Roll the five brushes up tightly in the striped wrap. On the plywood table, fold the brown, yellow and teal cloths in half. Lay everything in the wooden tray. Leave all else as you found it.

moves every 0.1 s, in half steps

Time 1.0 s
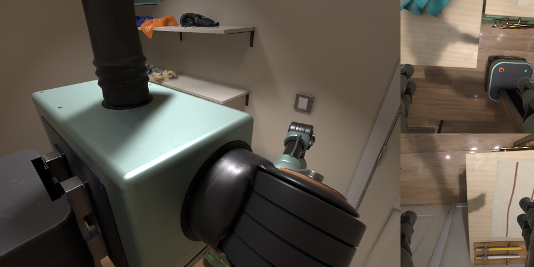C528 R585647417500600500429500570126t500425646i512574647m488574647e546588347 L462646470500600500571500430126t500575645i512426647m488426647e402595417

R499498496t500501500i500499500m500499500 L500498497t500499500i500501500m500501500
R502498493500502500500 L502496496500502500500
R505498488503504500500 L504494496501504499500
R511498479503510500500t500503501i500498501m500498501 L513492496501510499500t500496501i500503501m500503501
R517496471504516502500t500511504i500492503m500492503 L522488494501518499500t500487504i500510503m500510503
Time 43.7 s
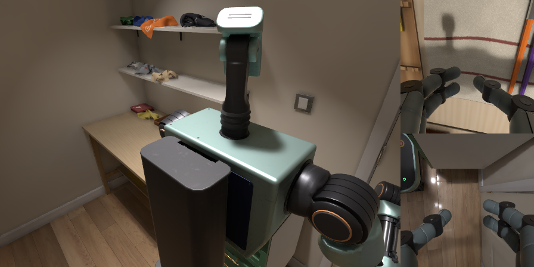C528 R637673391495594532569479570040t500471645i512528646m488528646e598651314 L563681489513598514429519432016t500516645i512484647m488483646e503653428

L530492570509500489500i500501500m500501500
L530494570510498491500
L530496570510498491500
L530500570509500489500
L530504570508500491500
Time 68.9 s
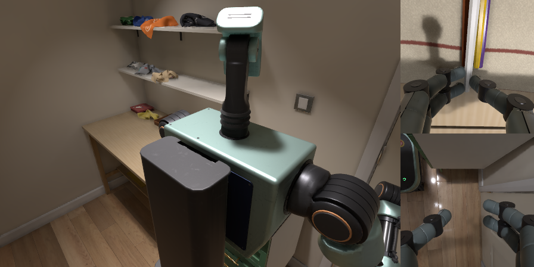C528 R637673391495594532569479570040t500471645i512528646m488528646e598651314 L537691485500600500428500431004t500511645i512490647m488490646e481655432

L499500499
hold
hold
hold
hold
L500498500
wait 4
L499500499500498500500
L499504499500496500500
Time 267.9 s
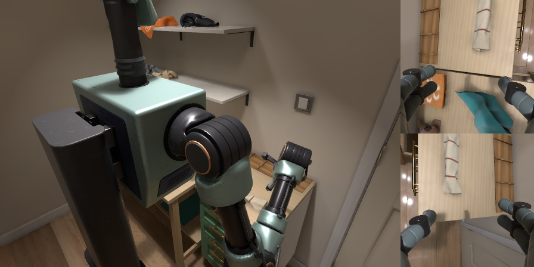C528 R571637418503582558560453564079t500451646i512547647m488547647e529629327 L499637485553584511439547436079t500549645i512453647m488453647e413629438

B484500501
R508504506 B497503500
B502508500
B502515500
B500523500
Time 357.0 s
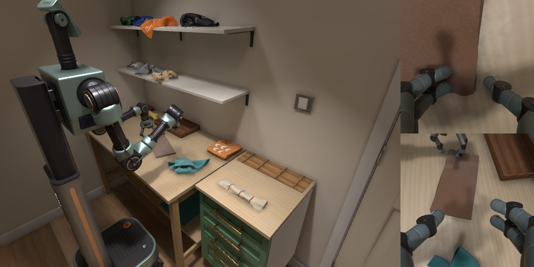C528 R450651545473574561580482557059t500461646i512537647m488537647e414643460 L402693599507600497410505458042t500530646i512471647m488471646e342641544

L497434500501498499500t500501500i500499500m500499500
L491430505506496495500
L487432512509494492500t500502500i500498500m500498500
L479442516511490488500t500501500
L476450518514490485500t500502500i500498500m500498500
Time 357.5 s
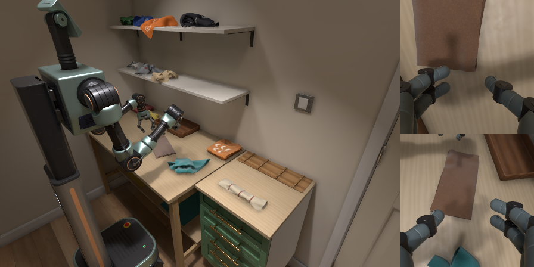C528 R450651545473574561580482557059t500461646i512537647m488537647e414643460 L400676601513599503412514454045t500532646i512470647m488470646e338642545

L475458520514490482500
L478466520514488482500t500502500i500498500m500498500
L478472520514488482500
L478478517512490484500m500498500
L482484513509492486500i500499500
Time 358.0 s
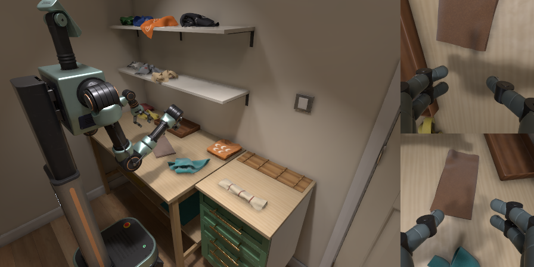C528 R450651545473574561580482557059t500461646i512537647m488537647e414643460 L394667607528594518421533448049t500533646i512468647m488468646e323643547

L488490508506496492500
hold
hold
hold
hold
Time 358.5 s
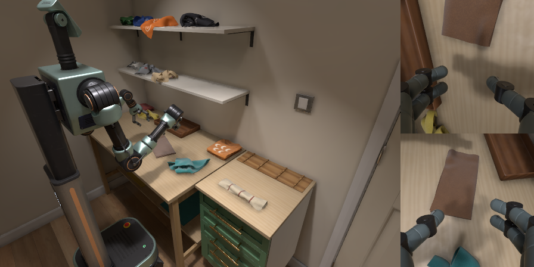C528 R450651545473574561580482557059t500461646i512537647m488537647e414643460 L393666609531593521423537448049t500533646i512467647m488467646e319643548

hold
B501505500
B502513500
B503523499
B504532499
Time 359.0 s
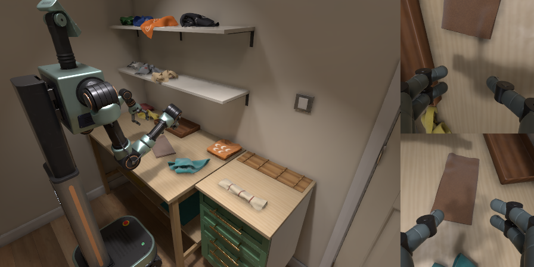C528 R447651548473574562580482557059t500461646i512537647m488537647e411643464 L390665612531593522423537448049t500533646i512467647m488467646e316643552

B505540500
B507547500
B508554499
B508560499
B509563499
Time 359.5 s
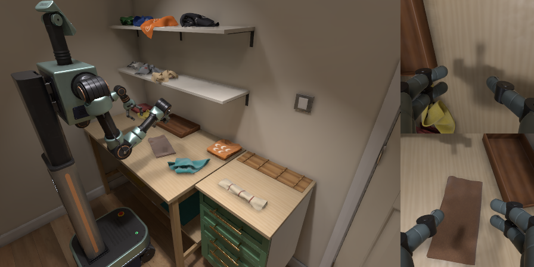C528 R429651573473574562580482557059t500461646i512537647m488537647e395643485 L372666637531593521423537448049t500533646i512467647m488467646e300643574

B509566499
B509567499
B510570499
B510566499
B509564499
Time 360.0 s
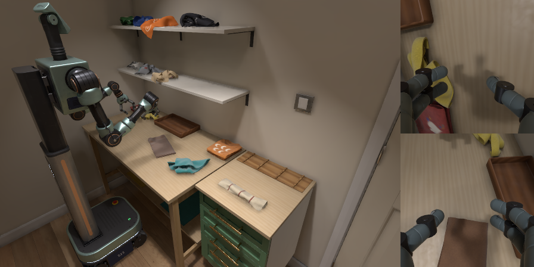C528 R406651603474574561580482557059t500461646i512537647m488537647e373643515 L350666667531593521423537448049t500533646i512467647m488467646e278643604

B508561499
B508557499
B507550499
B506542499
B505535499
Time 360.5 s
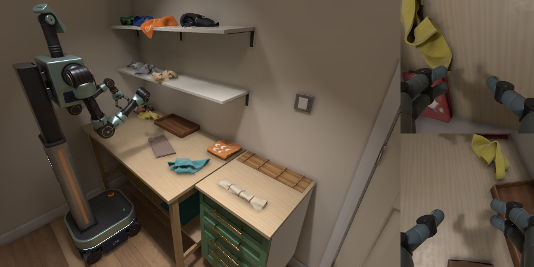C528 R389651625474574561580482556059t500461646i512537647m488537647e355643538 L333666689531593521423537449049t500533646i512467647m488467646e261643627

B504526499
B502517500
B501508500
hold
hold
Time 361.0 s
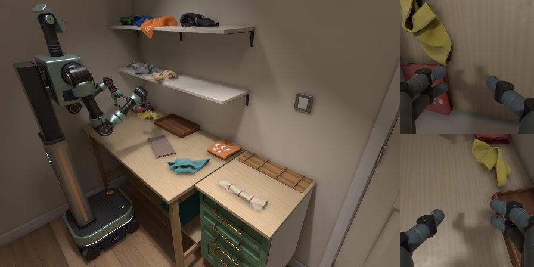C528 R386651629474574562581482556059t500461646i512537647m488537647e350643544 L330666693531593521423538449049t500533646i512467647m488467646e256643634

hold
hold
hold
L503502497503502497500m500501500
L512508495506504495500t500498500i500502500m500502500
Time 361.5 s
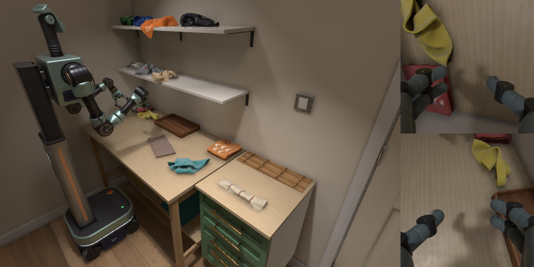C528 R386651629474574562581482556059t500461646i512537647m488537647e350643544 L331666693533592522423539450049t500533646i512467647m488467646e256643633

L523518493510506491500t500495499i500503500m500503500
L530526492513510488500t500497500
L536530489515512487500t500494499i500504500m500504500
L536528492516510485500t500488497i500509498m500509498
L535528491518510484500t500498500i500502500m500502500
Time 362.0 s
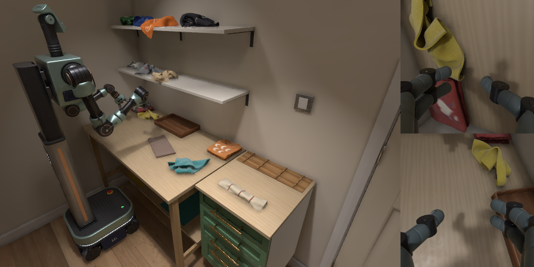C528 R386651629474574562581482556059t500461646i512537647m488537647e350643544 L340674692545584530424554463032t500523644i512474646m488474646e258644623

L535530491516512485500t500493499i500507499m500506499
L536530492516512485500t500504502i500500501m500500501
L536528492516512485500t500497500i500503500m500502500
L535530491516510485500t500502501i500500501m500501501
L535530491515510484500t500496499i500503500m500503500
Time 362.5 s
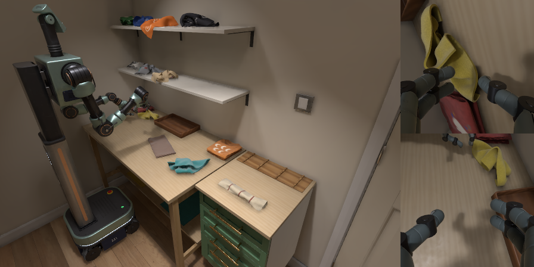C528 R386651629474574562581482556059t500461646i512537647m488537647e350643544 L351682690559572536429568480030t500523645i512477646m488476646e260645613

L536530492515512484500t500500501m500502501
L534528493516512485500t500496499i500504499m500503499
L524520494513508488500t500490497i500508498m500507498
L514512495507504493500t500498500i500501500m500502500
L506504498503502497500t500503501i500498501m500499501
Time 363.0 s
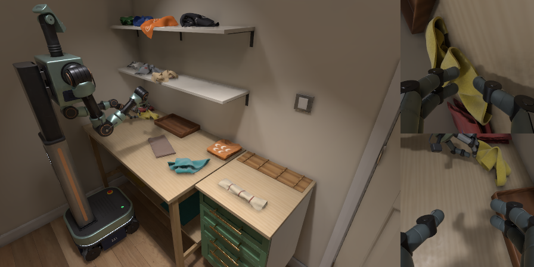C528 R386651629474574562581482556059t500461646i512537647m488537647e350643544 L358688689568562538435576493018t500517644i512482646m488481646e261644611

Lt500506502
hold
hold
L504502499
L510504502
L518506505
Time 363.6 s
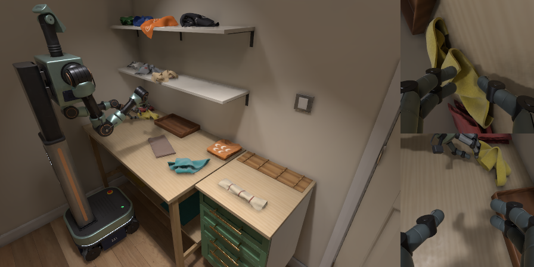C528 R386651629474574562581482556059t500461646i512537647m488537647e350643544 L359689689569562538435576493026t500522645i512479647m488479647e263644611

L524508508m500501500
L526508511
L525508513i500501500
L526504511
L525502510
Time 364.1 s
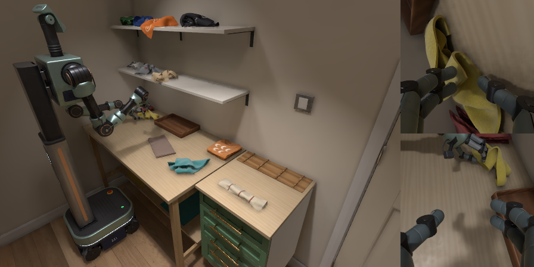C528 R386651629474574562581482556059t500461646i512537647m488537647e350643544 L366691693569562538435576493025t500522645i512479647m488480646e269644615

L525500513t500496499i500503499m500503499
L525500516t500498500i500502500m500502500
L526498514t500495499i500504499m500504499
L525498513t500498501i500502501m500502501
L519496510t500496499i500503499m500503499
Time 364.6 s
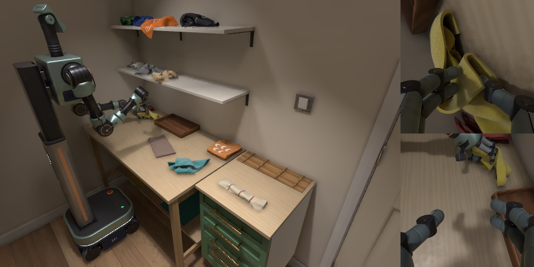C528 R386651629474574562581482556059t500461646i512537647m488537647e350643544 L373692696569562538435576493019t500518645i512482646m488482646e276643620

L511494506t500489496i500509497m500509497
L504494502t500498500i500502500m500502500
L500494500t500491497i500507498m500507498
Lt500485492i500513495m500513495
Lt500479489i500517493m500517493
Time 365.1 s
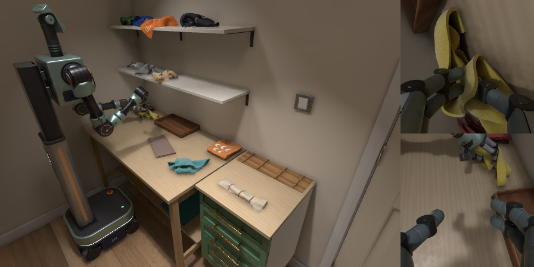C528 R386651629474574562581482556059t500461646i512537647m488537647e350643544 L375691697569562538435576493002t500509642i512490644m488490644e277642621

Li500515494m500515494
L499496501
Lt500482490i500516493
hold
L499498499t500481490
Lm500514494
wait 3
Li500517493
hold
hold
L495494494m500515493
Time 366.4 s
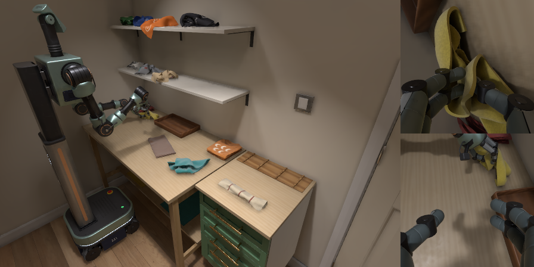C528 R386651629474574562581482556059t500461646i512537647m488537647e350643544 L375691698569562538435576493000t500509643i512490645m488492644e277642622

R499500496501500501500 L489488488t500480489
R500500492504498504500 L479478479
R502500490505498506500t500501500m500499500 L471470470
R502500490507498507500 L469466466i500517492
R502500490505498509500i500499500 L471466467
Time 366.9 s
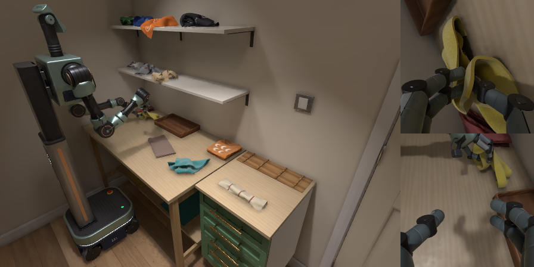C528 R387651628470571564580483557058t500462646i512537647m488537647e353644539 L370685692569562538435576493000t500508643i512490645m488492644e272644614

R502500490504498507500 L469466468
R502502493505498506500t500501500m500499500 L471466470497500500500
R502502493505498506500 L469466468494500500500
R502500490505498506500i500499500 L471466467492500500500
R502500490507498507500 L469466466487500501500
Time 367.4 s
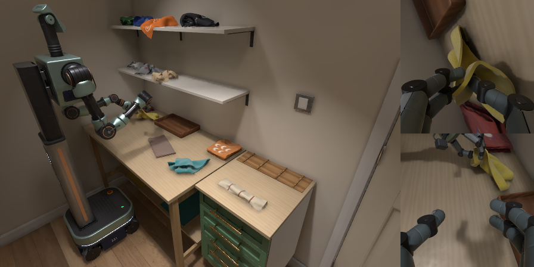C528 R388652626464566566580486558057t500463646i512536647m488536647e358643533 L362676683569563536435576490000t500508643i512490645m488492644e267643604

R500502492507498507500t500502500m500499500 L471466467484500501500
R502502493505498506500t500501500 L472464469483500502500
R502500493505498506500t500502500i500499500 L473462470481500503500
R500500492505498506500t500500499 L476460473481500503500
R502502490505498509500t500501500 L479456476483500502500
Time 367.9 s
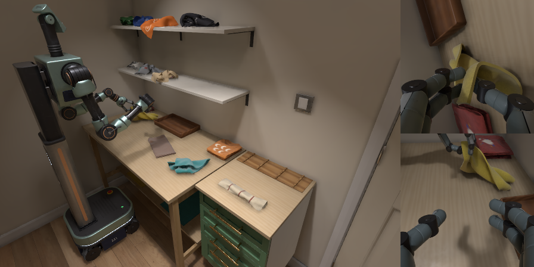C528 R388652624459560568580488558055t500464646i512536647m488536647e362642527 L355667675567569527434572479000t500508643i512490645m488492644e264643601

R502502490505498509500i500499500m500499500 L480452480484498501500
R502500490507498507500t500501500 L483450483486498502500
R502500490505498506500i500499500m500498500 L485448484487498501500
R500500492505498506500t500501500m500499500 L488448487487496501500
R500502492505498506500i500499500m500499500 L489446488487496501500
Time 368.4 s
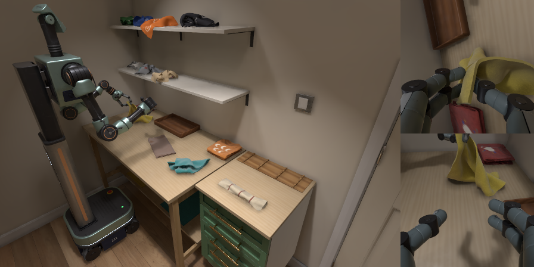C528 R389653621453553571580491560052t500465646i512535647m488535647e365641523 L350653670566573518434568467000t500508643i512490645m488492644e266643604

R502502493505498506500t500501500 L488446489487498501500
R502500493505498506500i500498500m500499500 L489446491489498499500
R500500492505498506500 L492448494490496501500
R499500493504498504500 L496458496493496501500
R499500496503500503500 L499474499494498500500
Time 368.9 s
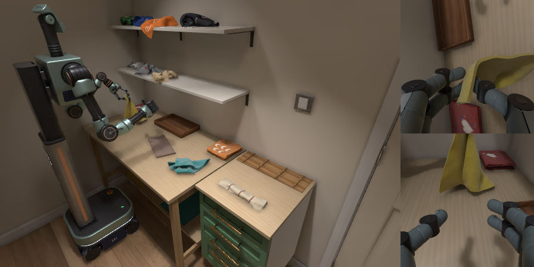C528 R390653620449547572579492561051t500466646i512533647m488534647e367640520 L348640668565575513435564459000t500508643i512490645m488492644e271644610

L499488499
L497496500
hold
hold
hold
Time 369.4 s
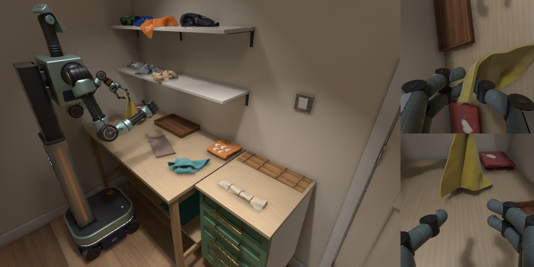C528 R390654619449546572579493561050t500466646i512533647m488534647e367640519 L348638668565575512435563458000t500508643i512490645m488492644e271644612

hold
hold
hold
hold
hold
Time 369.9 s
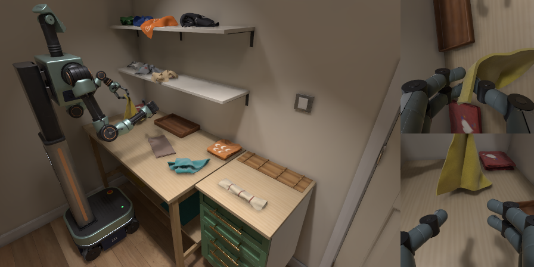C528 R390654619449547572579493561050t500466646i512533647m488534647e367640519 L348638668565575512435563458000t500508643i512490645m488492644e271644612

hold
hold
hold
hold
hold
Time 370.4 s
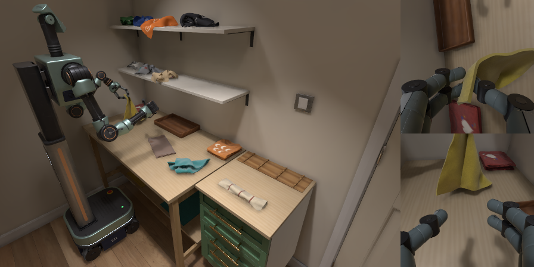C528 R390654619449546572579493561050t500466646i512533647m488534647e367640519 L348638668565575512435563458000t500508643i512490645m488492644e271644612

hold
hold
hold
hold
hold
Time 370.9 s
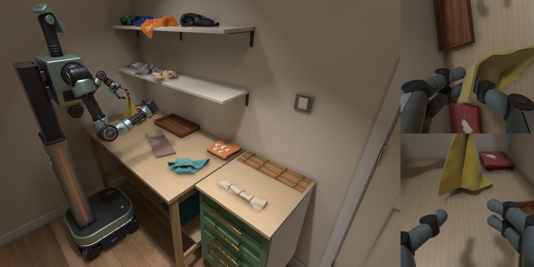C528 R390654619449546572579493561050t500466646i512533647m488534647e367640519 L348638668565575512435563458000t500508643i512490645m488492644e271644612

hold
hold
hold
hold
hold
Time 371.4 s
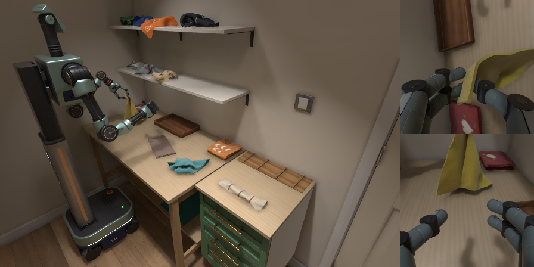C528 R390654619449546572579493561050t500466646i512533647m488534647e367640519 L348638668565575512435563458000t500508643i512490645m488492644e271644612

L497494500
Re498492504 L497488500e503490500
R497500500e494484505 L499482499e501482499
Re493478507 L499476499e500474497
Re493474507 L496472498e500470500
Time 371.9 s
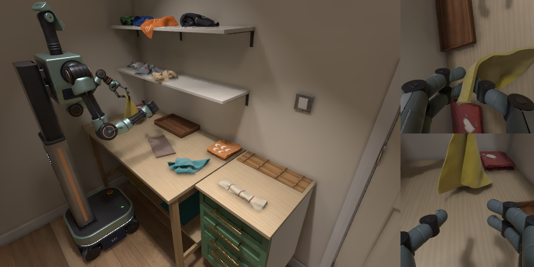C528 R390654620449546572579493561050t500466646i512533647m488534647e366637520 L349635668565575512435563458000t500508643i512490645m488492644e271640612

R499500499e493470507 L497466500e500466500
Re491466508 L497462500e500462500
Re491462508 L499458499e501460501
Re492462509 L499458499e501458501
Re492464509 L497460500e500460500
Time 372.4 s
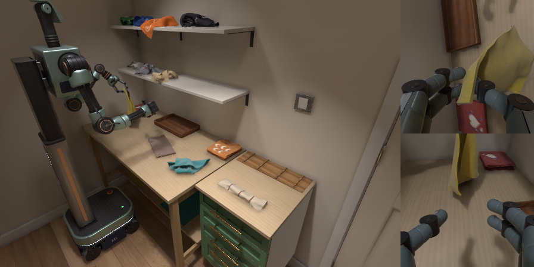C528 R390654619449546572579493561050t500466646i512533647m488534647e363628521 L349625668565575512435563458000t500508643i512490645m488492644e271630612

R497496500500500500500e495462510 L497458500e500460500
Re495466510 L497462500e500464500
Re497470508 L499466499e500468500
Re498474507 L499472499e500472500
Re500480506 L497478500e500478500
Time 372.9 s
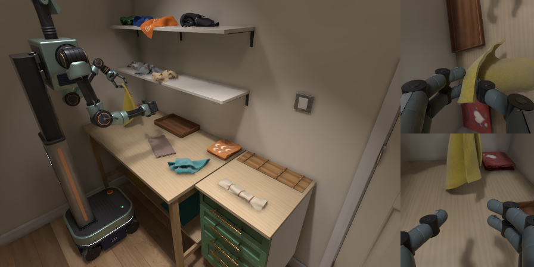C528 R390654620449546572579493561050t500466646i512533647m488534647e362619523 L349616668565575512435563458000t500508643i512490645m488492644e271621612

R499496499 L497484500e501486501
L496490498e501494501
hold
hold
L499498499
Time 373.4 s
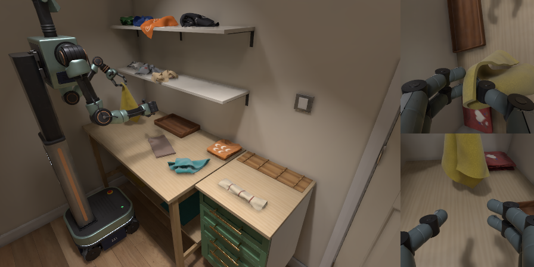C528 R390654620449546572579493561050t500466646i512533647m488534647e362617523 L348613668565575512435563458000t500508643i512490645m488492644e271619612

hold
hold
hold
hold
hold
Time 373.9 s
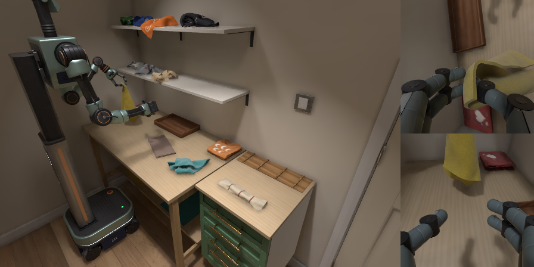C528 R390653619449546572579493561050t500466646i512533647m488534647e362617523 L348613668565575512435563458000t500508643i512490645m488492644e271619612

hold
hold
hold
hold
hold
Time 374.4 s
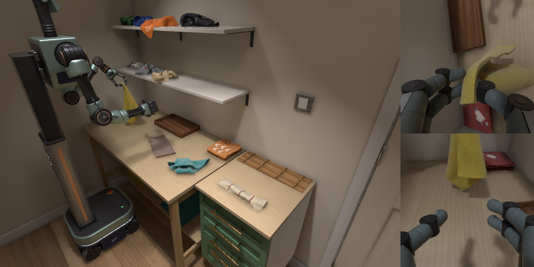C528 R390653619449546572579493561050t500466646i512533647m488534647e362617523 L348613668565575512435563458000t500508643i512490645m488492644e271619612

hold
hold
hold
hold
hold
